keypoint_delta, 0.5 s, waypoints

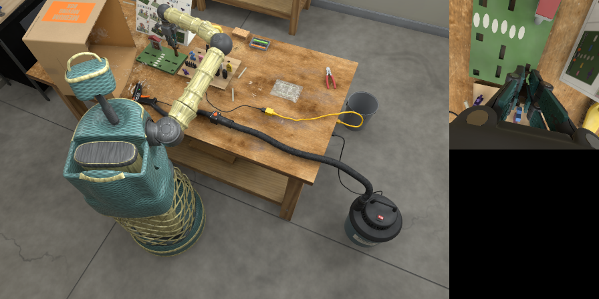R -424 1486 1661, 0 100 0, 48 0 88, 11. Base. Camera 2486, -5 86 50, 100 6 0

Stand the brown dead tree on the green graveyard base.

R500513500502500504498500496 B500500500
